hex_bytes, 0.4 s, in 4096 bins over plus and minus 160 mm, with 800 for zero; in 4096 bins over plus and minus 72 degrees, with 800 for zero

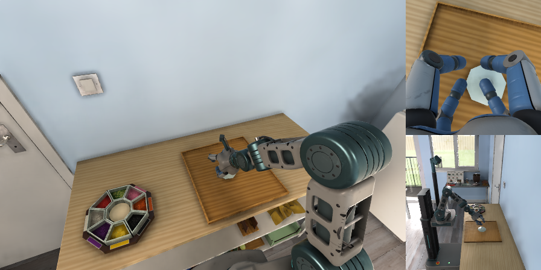R 77 631 550, -29 75 60, 91 40 -7, 38, tips 0 -29 158, 29 0 158, 0 29 157, -29 0 158. Base. Camera 723, 0 65 76, 100 0 0

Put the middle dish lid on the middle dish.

8CB9578668428538BAC27800800800800800800800800800800800800800800800
